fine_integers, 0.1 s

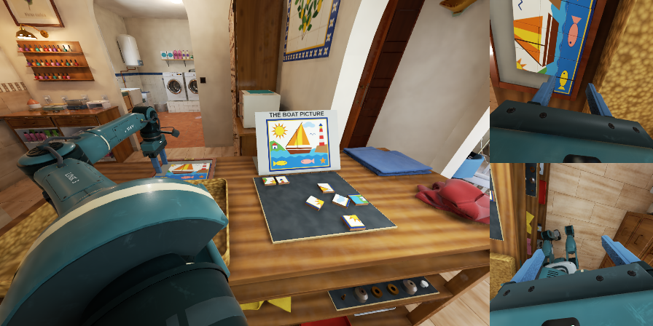R 357 -214 399, 0 0 -100, 0 -100 0, 110. L 107 751 94, 3 0 -100, -49 -87 -1, 58. Base. Head 57 30. Camera 79 76 443, 47 73 -50, 84 -55 0
35707,-21432,39905,31412,3,16,11000,10653,75110,9448,-30347,7951,-406,5822,0,0,0,9942,5230

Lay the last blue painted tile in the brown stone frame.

35711,-21445,39823,31418,1,5,11000,15021,71251,11483,-30419,7899,-706,5822,7,-2,1,9940,5230
